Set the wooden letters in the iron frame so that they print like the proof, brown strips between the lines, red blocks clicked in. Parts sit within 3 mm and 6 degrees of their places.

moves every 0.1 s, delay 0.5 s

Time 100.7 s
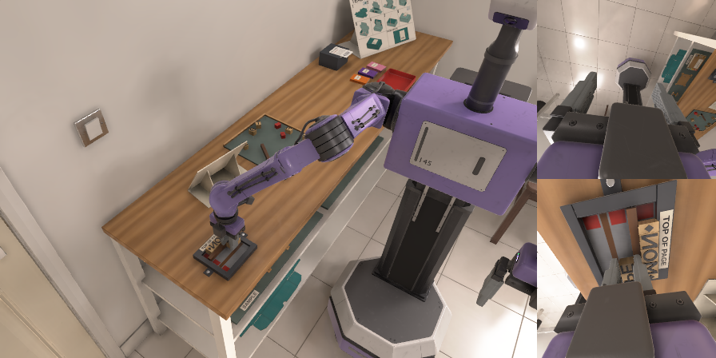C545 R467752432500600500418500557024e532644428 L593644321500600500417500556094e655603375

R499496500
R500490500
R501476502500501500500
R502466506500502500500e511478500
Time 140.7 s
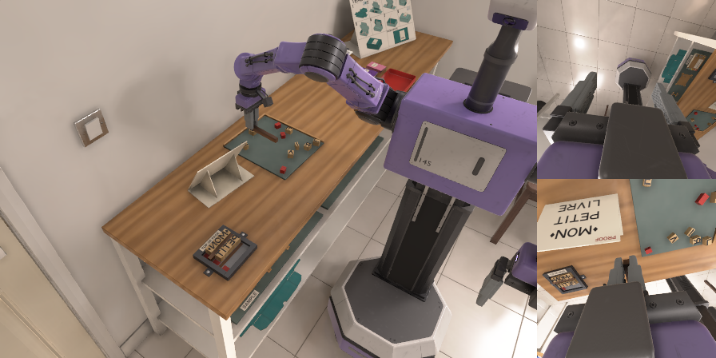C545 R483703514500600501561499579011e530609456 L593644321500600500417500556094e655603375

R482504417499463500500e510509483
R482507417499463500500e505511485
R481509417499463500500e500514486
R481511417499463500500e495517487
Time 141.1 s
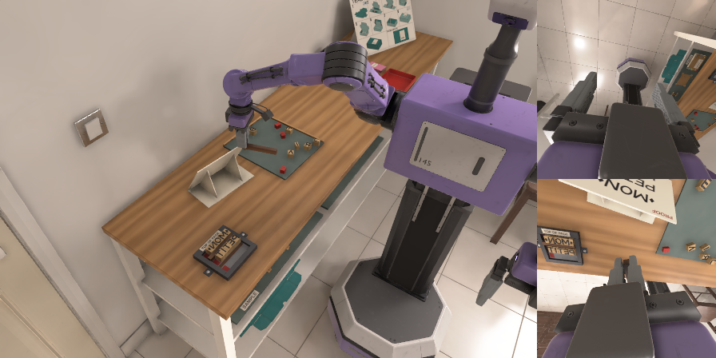C545 R477701487500600501523499597011e540609446 L592644321500600500417500556094e655603375

R482513418499463500500e491520488
R482516420499463500500e487524488
R483518424499465500500e484528489
R486524436499471500500
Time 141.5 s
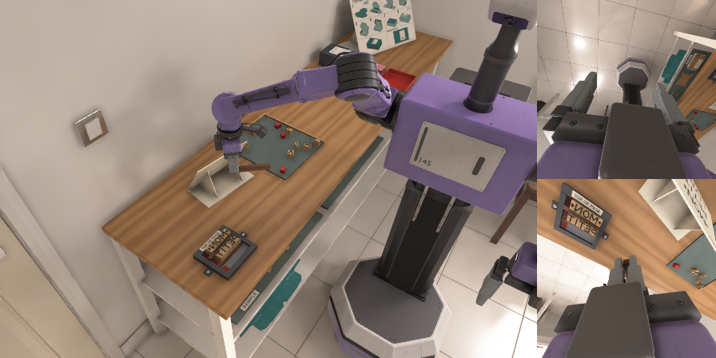C545 R471702460500600501480499598011e544611439 L592643321500600500417500556094e655603375

R488532450499477501500
R492543469499486501500
R495553483499492501500
R497561494e486535493
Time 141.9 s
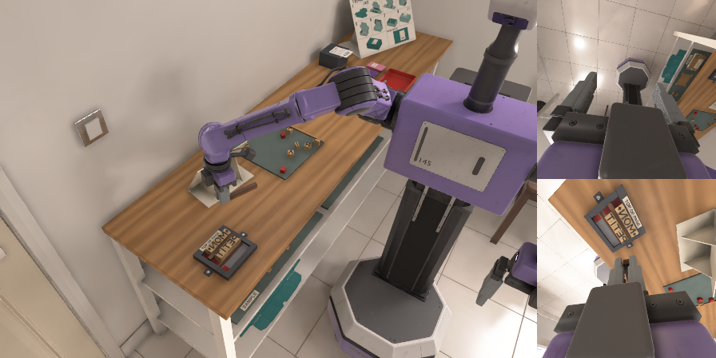C545 R465706433500600501441499581011e542618435 L592644321500600500417500556094e655603375

R498564498e486537494
R499560500e488535496
R499550500e489531498
R500534501e493523498
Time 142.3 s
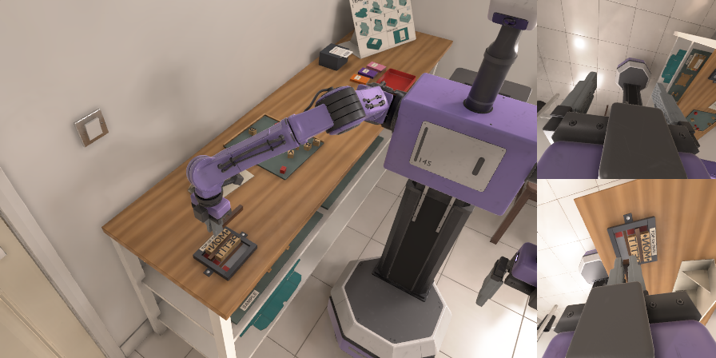C545 R461716415500600501420499560011e536628432 L592644321500600500417500556094e655603375

R500520501
R500509500
R500503500
hold
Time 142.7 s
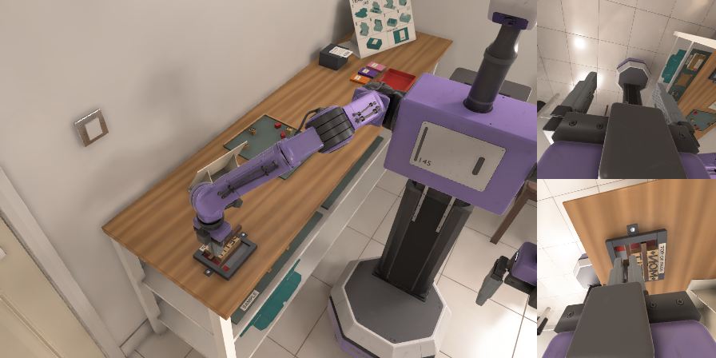C545 R460736413500600501418500558011e532640430 L592643321500600500417500556094e655603375

hold
R501502501498500500500
R502505501497500501500
R502508501495500502500
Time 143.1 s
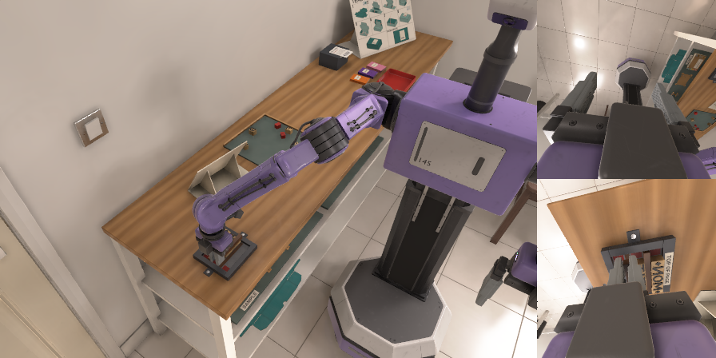C545 R460745413500600500418499558011e530646429 L592644321500600500417500556094e655603375

R501509501495500503500
R500509501496500503500
R500508500
R500506501
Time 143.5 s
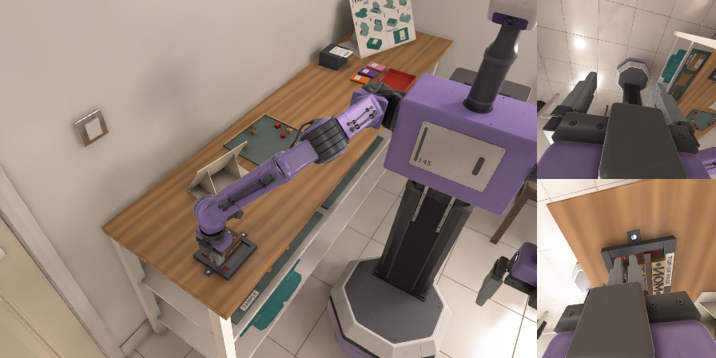C545 R460746413500600499418500558011e530646429 L592644321500600500417500556094e655603375

R501503502499500501500
R502501502
R502500502
R501502501501500499500
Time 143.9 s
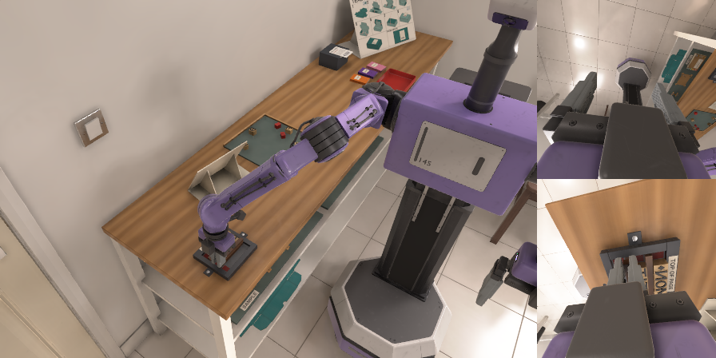C545 R461749413497600494418501558011e530645430 L592644321500600500417500556094e655603375

R500503500502500498500
R500505500504500498500
R500506500504500498500
R500506500504500497500
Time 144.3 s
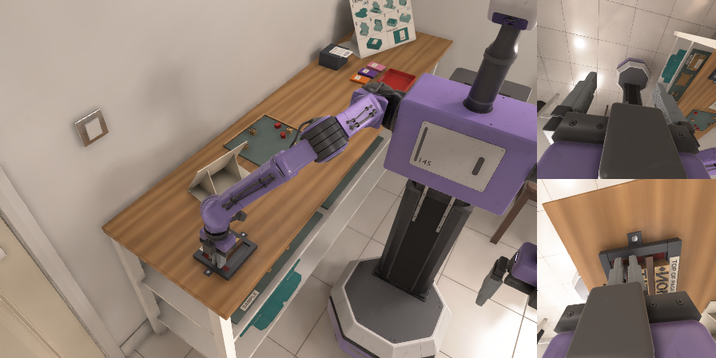C545 R461750414495600493419500558011e530645430 L592644321500600500417500556094e655603375

R499505500504500497500
R499504500
R498503501
hold
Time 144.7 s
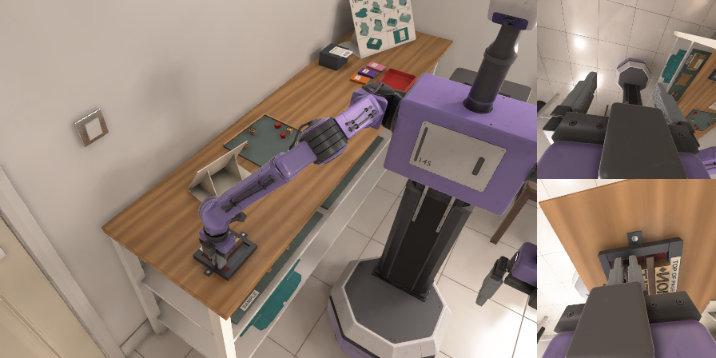C545 R461751414497600496418500558011e529647430 L592644321500600500417500556094e655603375

hold
R499500501
hold
hold
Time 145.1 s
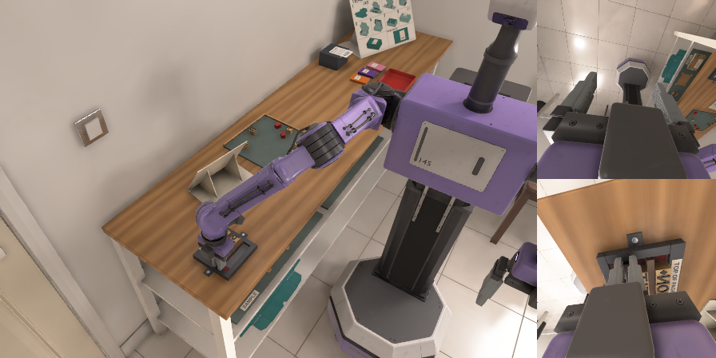C545 R461753414500600500418500558011e528650430 L592644321500600500417500556094e655603375

R500500500500500500510
R500500500500500500504
hold
R501499500
R501495500
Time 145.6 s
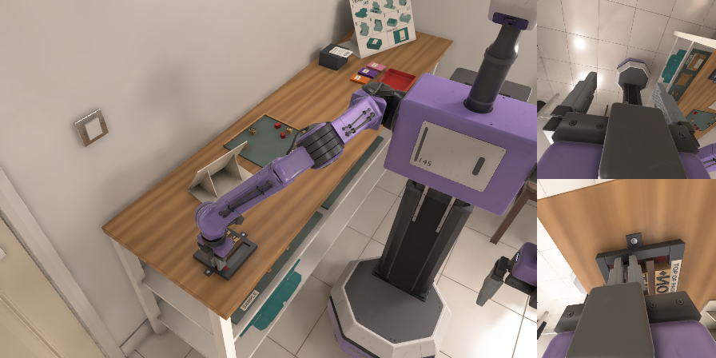C545 R461753414500600500419500558011e528651430 L593644321500600500417500556094e655603375

R501488500
R500476501
R500464505500502500500
R499459515500508500500e509470501
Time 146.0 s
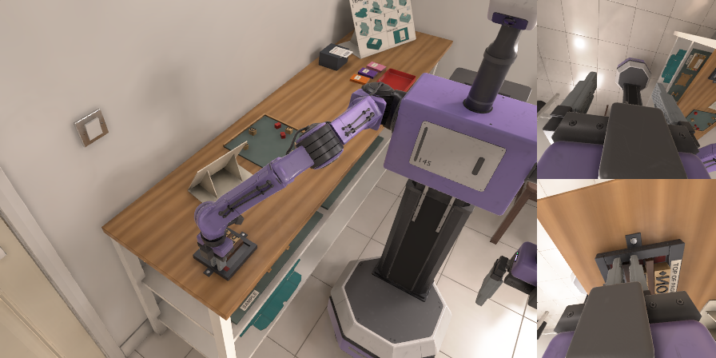C545 R460753414500600500419500558015e528651430 L592643321500600500417500556094e655603375

R499460528500515500517
R498462546500523500500
R499462561500530500500
R500463571500534499500e503465515
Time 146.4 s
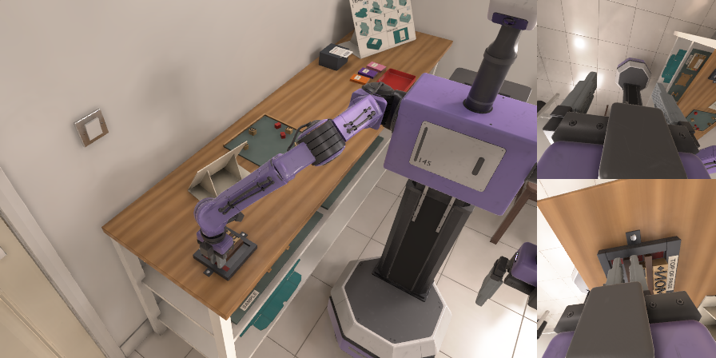C545 R461748414500600500419500558015e528648430 L592644321500600500417500556094e655603375

R503463576500537499500
R506465578501538499500
R509467579501538500500e501472518
R513471580501538500500e501476518
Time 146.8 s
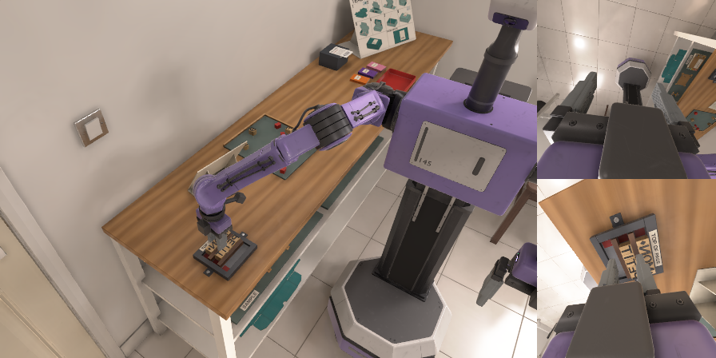C545 R460735424500600500431500572032e531637431 L593644321500600500417500556094e655603375

R517474580500538500500e499479519
R522478580500538499500e498481520
R526481580500538499500e496483520
R531486580501538499500e495486520
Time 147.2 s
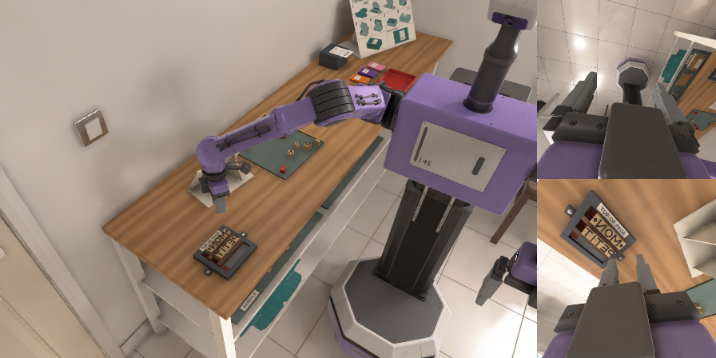C545 R461723449500600499466501594032e532626437 L592643321500600500417500556094e655603375

R535491578501538500500e493489520
R541497576501538500500e491492521
R545501573501538500500e488495522
R550506571501538499500e485498524
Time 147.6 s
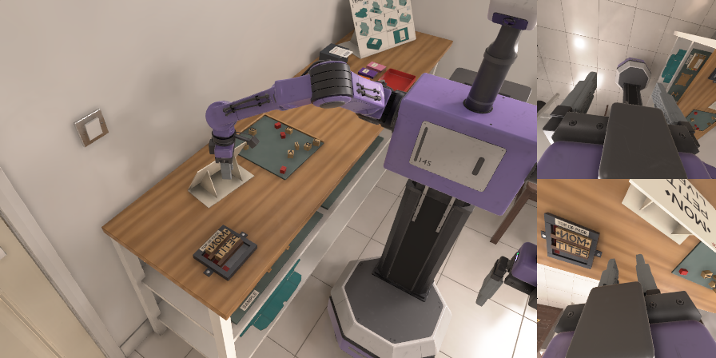C545 R467714476500600499510501600032e532617443 L592644321500600500417500556094e655603375

R553511567501538499500e482500527
R556516564501538499500e480503531
R559521560501538500500e478505535
R561525556501538500500e476508541
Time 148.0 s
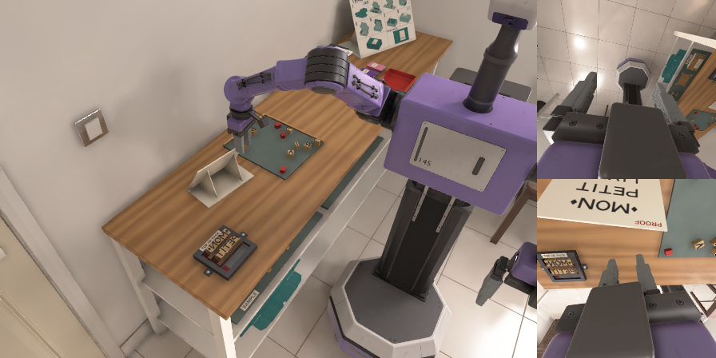C545 R478711502500600499551501586032e530613450 L592644321500600500417500556094e655603375

R563528552501538500500e476510546
R565531548501538499500e476514553
R566534545501538499500e478518559
R567536541501538499500e481522564
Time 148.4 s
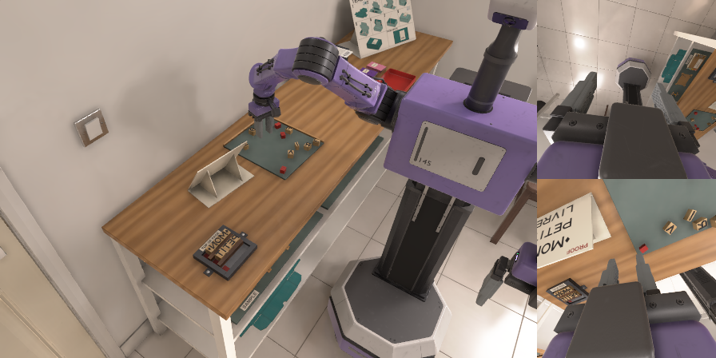C545 R496715524500600499583501556032e524612460 L592644321500600500417500556094e655603375

R566539538501537499500e485528568
R560543532501533500500e489533567
R551546526501528500500
R536537518501520499500
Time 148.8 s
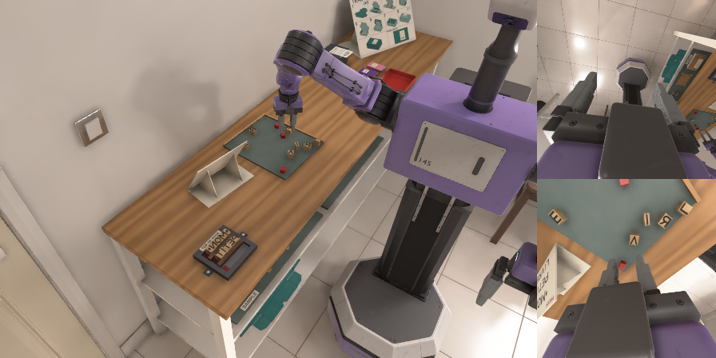C545 R517725541499600499599501515032e516615475 L592644321500600500417500556094e655603375

R522524511501512499500
R510511506
hold
hold
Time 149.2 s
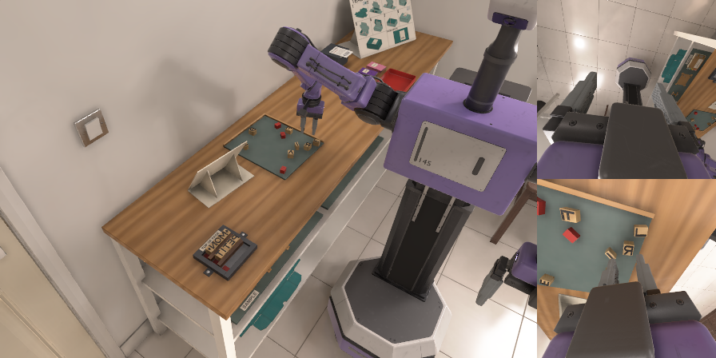C545 R538738553499600499596500473032e511623497 L593644321500600500417500556094e655603375

hold
hold
R500503500
R500506500
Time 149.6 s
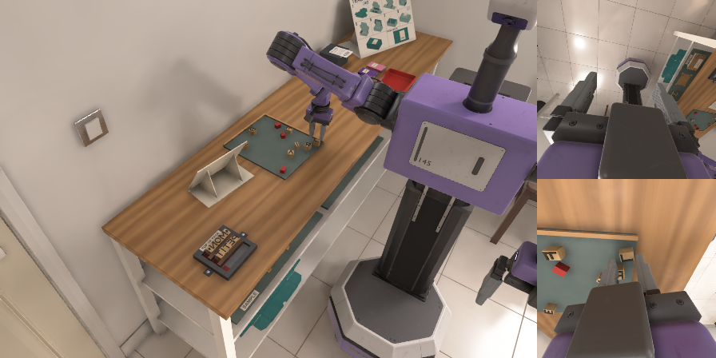C545 R545746557500600499592500460032e510631509 L592643321500600500417500556094e655603375

R501511500500501500500
R501514500
R500514500
R500510500
hold
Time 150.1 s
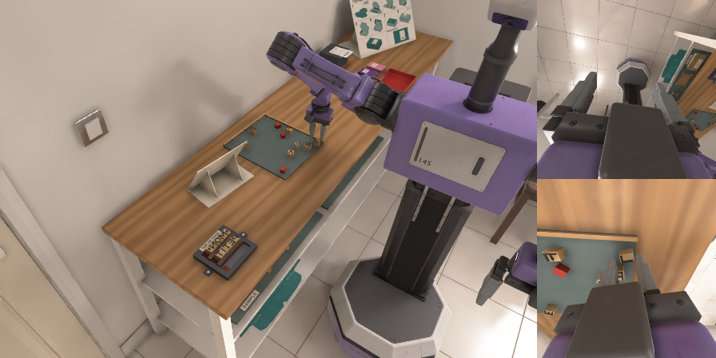C545 R545746557500600500592500460032e510632510 L592643321500600500417500556094e655603375

R500502500
hold
hold
hold
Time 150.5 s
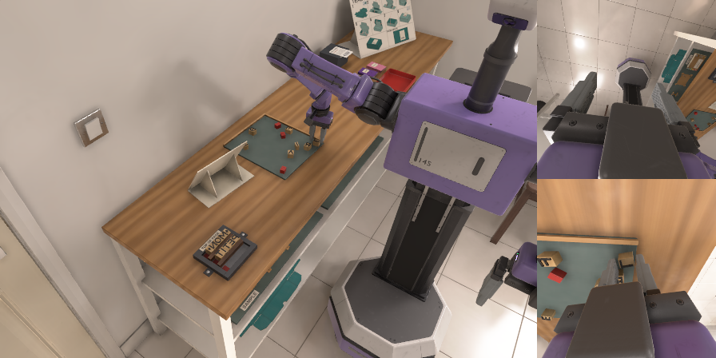C545 R546750557500600500591500459032e510634512 L592643321500600500417500556094e655603375

R500500500500500500487
hold
hold
hold
hold
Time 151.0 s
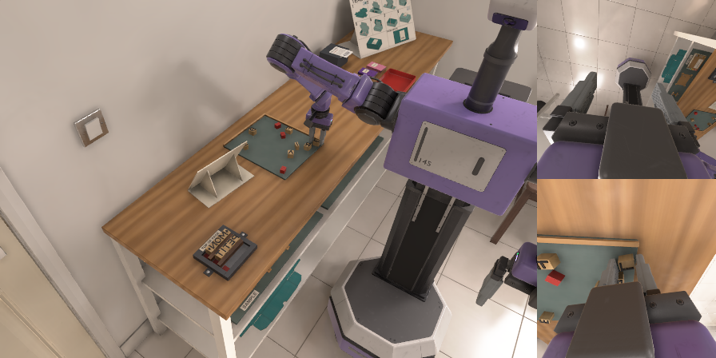C545 R546752557500600500591500459032e510635513 L592644321500600500417500556094e655603375

hold
R500495500
R500488500
R499476499500499500500
R496467497500496500500
R486468489500490500500
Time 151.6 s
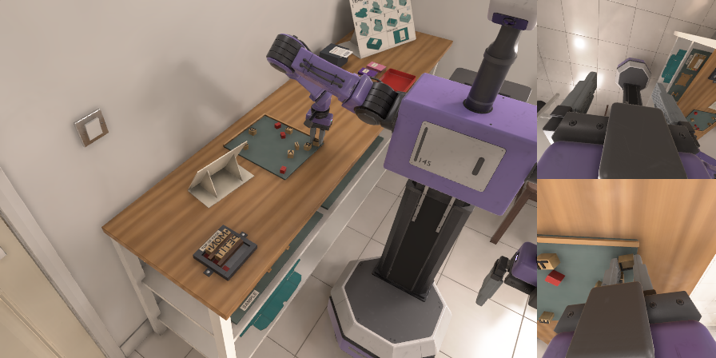C545 R546752557500600500591500459024e510635513 L592643321500600500417500556094e655603375

R475476480500481500500
R460487467500471500500
R448494456500461500500
R442498447500455500500
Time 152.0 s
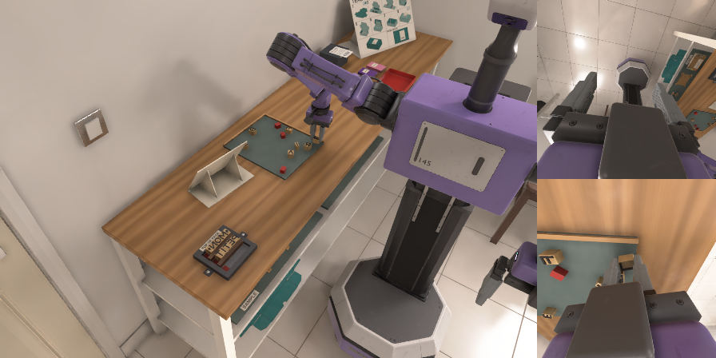C545 R545747557500600500591500460024e510633511 L592643321500600500417500556094e655603375

R440499442500452500500e509483445
R442500438500452500500e511487445
R444500435500451500500e513490447
R447500432499451500500e516492449
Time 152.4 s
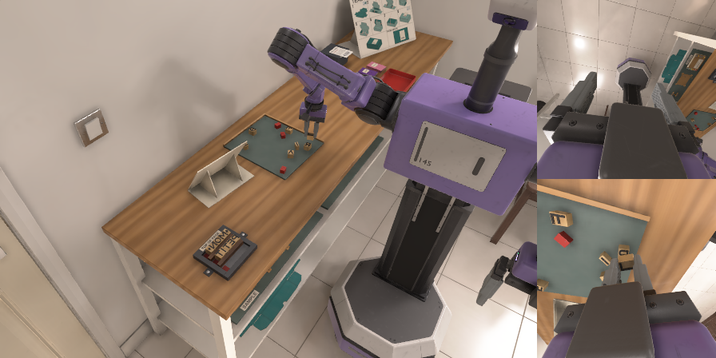C545 R536739549500600500598500482024e511624499 L593643321500600500417500556094e655603375

R450499430499451500500e518495452
R454499428499451500500e519497454
R458500426499451500500e520499456
R461500424499451500500e521502458
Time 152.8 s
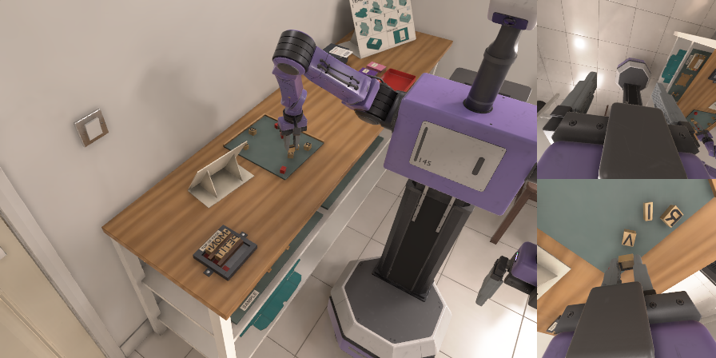C545 R516739530500600501593500536024e513618481 L592643321500600500417500556094e655603375

R465500422499451500500e522504461
R469499420499451500500e523505463
R472499419499451500500e522506466
R476499417499451500500e521507469
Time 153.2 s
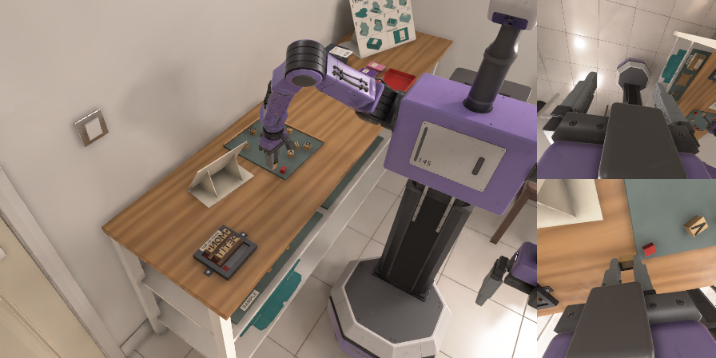C545 R500739507500600501558499581024e519616464 L592643321500600500417500556094e655603375

R480500417500452500500e520509471
R484500416500452500500e520510474
R488502418499453500500e517513476
R491509426499457500500
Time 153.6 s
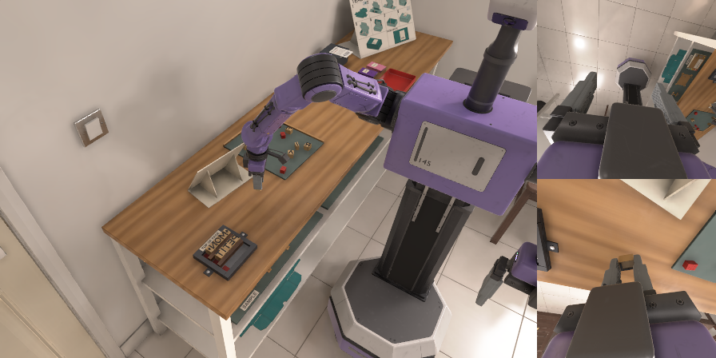C545 R488739480500600501505499600024e527617450 L592644321500600500417500556094e655603375

R495516438499464500500
R497515457499475500500
R498510474499485501500
R499504488
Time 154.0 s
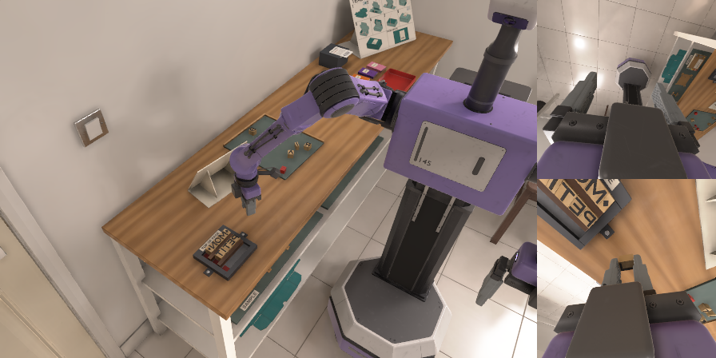C545 R481739453500600501450499587024e534620439 L592644321500600500417500556094e655603375

hold
hold
hold
hold
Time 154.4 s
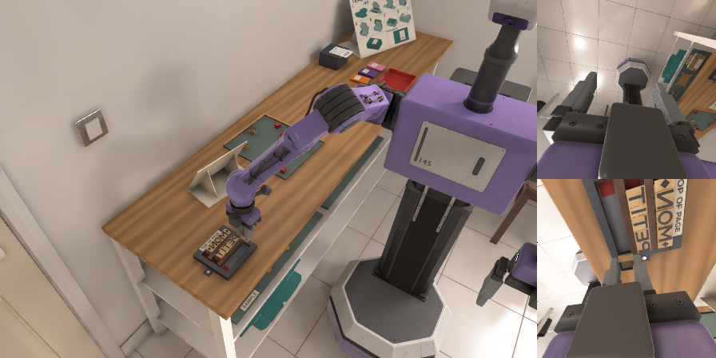C545 R479743433500600501421500561024e536626433 L592644321500600500417500556094e655603375

R499502501
R499506501500501499500
R499510501
R500512501
R500510500
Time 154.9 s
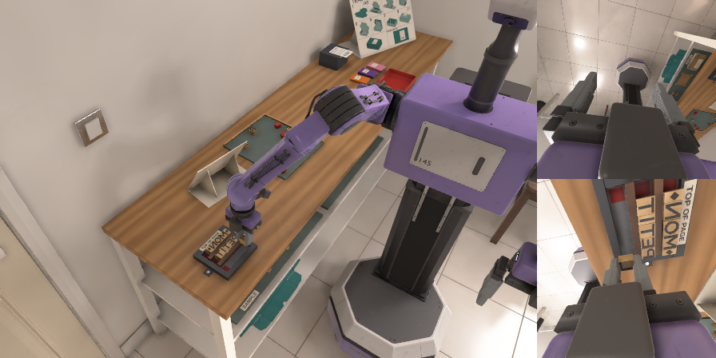C545 R479744431500600500418500558024e536627432 L593644321500600500417500556094e655603375

R500507500
R499504501
hold
R499504501
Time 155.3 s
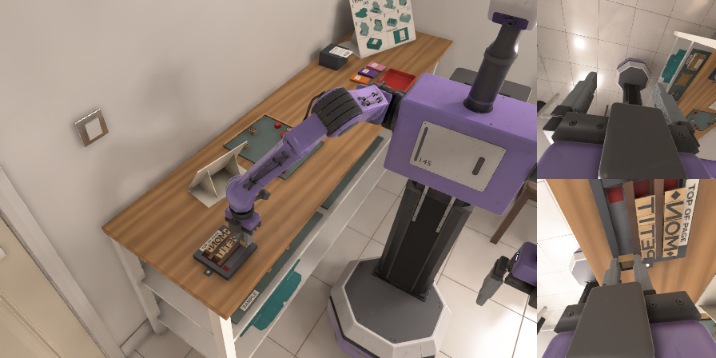C545 R479746431500600500419500558024e535628432 L593643321500600500417500556094e655603375

R499507501
R500509500
R500508501
R501506501
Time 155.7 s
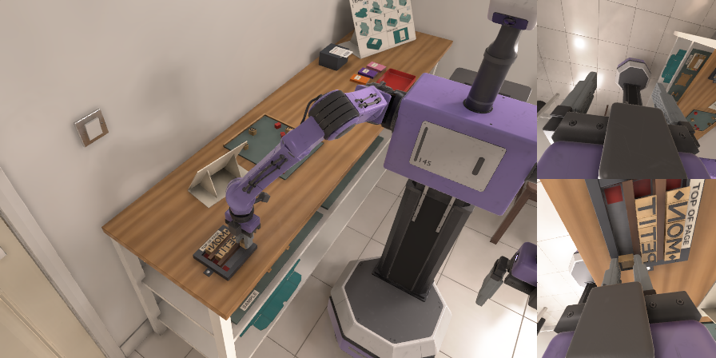C545 R479749431500600500419500558024e534630432 L592644321500600500417500556094e655603375

R501503502
R502501502
hold
hold
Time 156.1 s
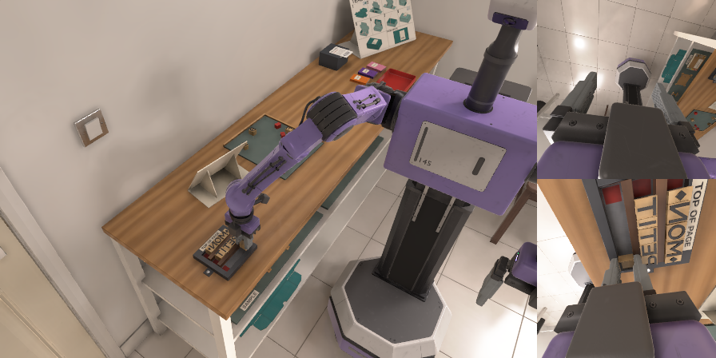C545 R479751431501600500419500558024e533632432 L593644321500600500417500556094e655603375

hold
R500501501500500500510
R500501501500500500503
hold
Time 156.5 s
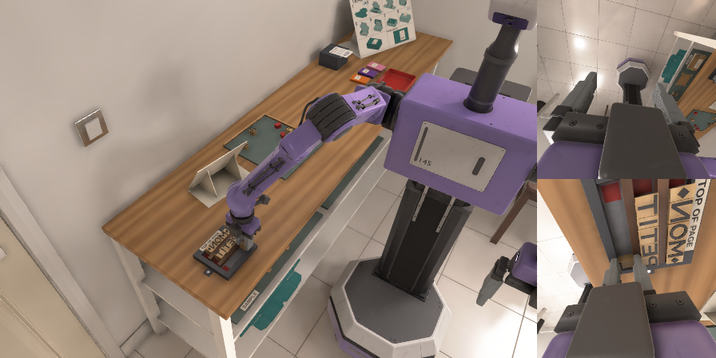C545 R479752432500600500419500558024e532632432 L593644321500600500417500556094e655603375

R498501501
R498498500
R499494500
R500484500e508491499
R501472502e513483500
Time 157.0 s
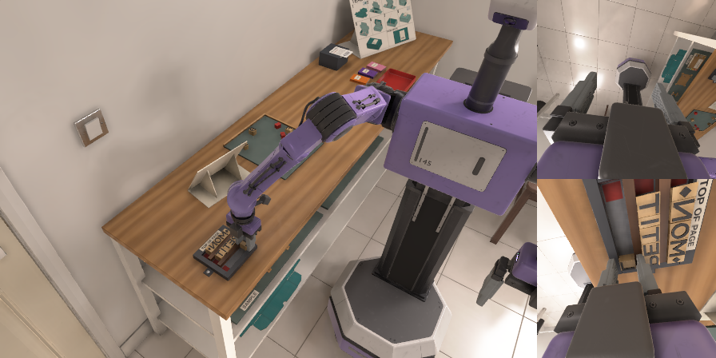C545 R480752431500600500419500558032e532632432 L593644321500600500417500556094e655603375

R502467509500501500500
R505471521500503500500
R508481538500506500504
R512491555500509500500
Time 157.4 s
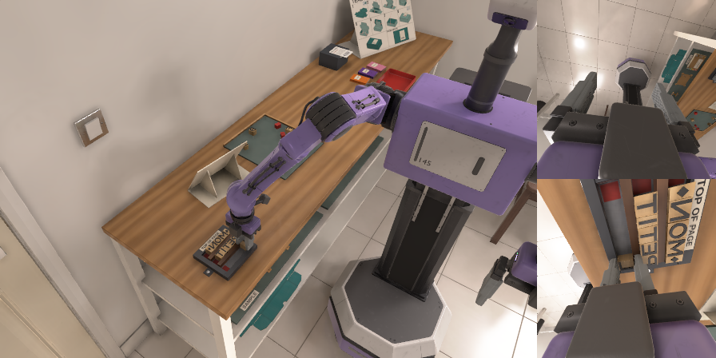C545 R479751432500600500419500558027e533632433 L592644321500600500417500556094e655603375

R516497568500511500500e489480524
R520500575500513499500e485482528
R522500578501513500500
R524501579501514500500
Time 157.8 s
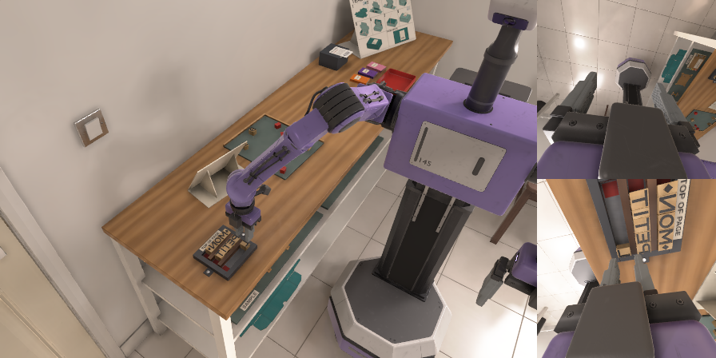C545 R480742434500600500419500559027e536625434 L593644321500600500417500556094e655603375

R525501579501514500500e479485544
R527501579500514500500e479488548
R528501578500513499500
R530501578501513500500
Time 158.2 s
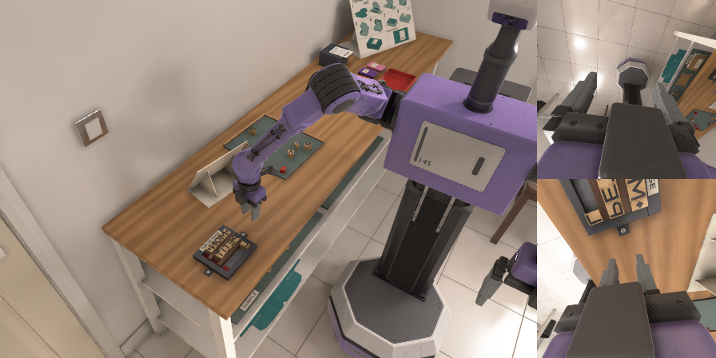C545 R484740455500600499427500568031e533618442 L592644321500600500417500556094e655603375

R531501577501513500500
R532501577501514500500e487498555
R533501577501514500500e489502552
R534501577501514500500e491506549
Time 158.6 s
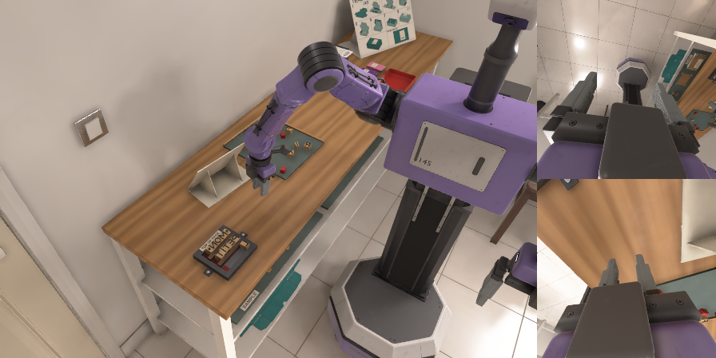C545 R492740481500600500439500579031e526612456 L592644321500600500417500556094e655603375

R535501575501513500500
R536502574501513500500
R535506569501512500500e489520541
R531514560501511500500e485528536
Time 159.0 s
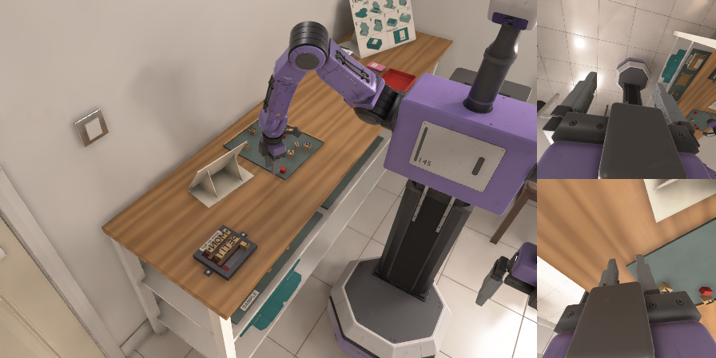C545 R502740507500600499452500588031e521610476 L592644321500600500417500556094e655603375

R523516546501508500500
R515512530501505500500
R507506516501503500500
hold
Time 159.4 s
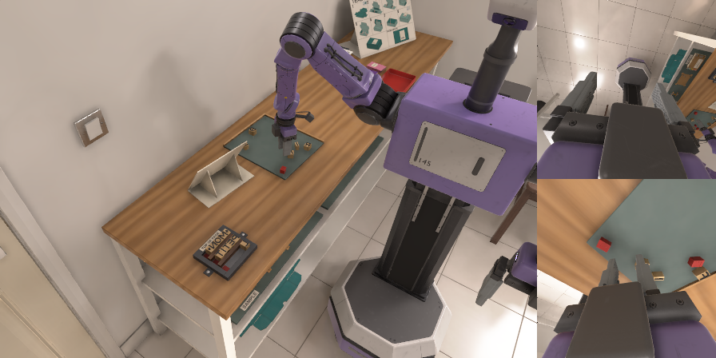C545 R514741532500600499466501594031e518612493 L592644321500600500417500556094e655603375

R501500502
hold
hold
hold
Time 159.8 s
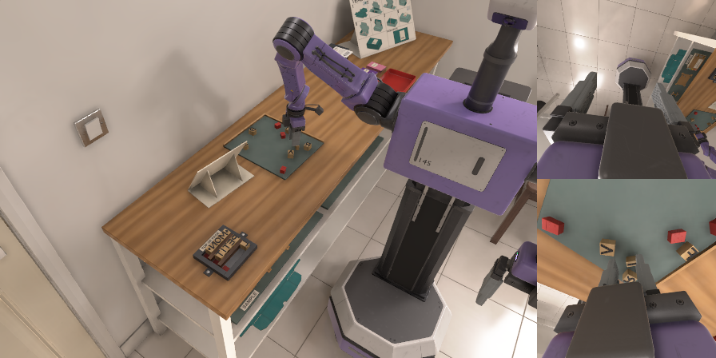C545 R522745549500600499476500597031e514620504 L592643321500600500417500556094e655603375

R500503500
R500507500500499500500e495508500
R500512500e492514501
R500515500e492515503
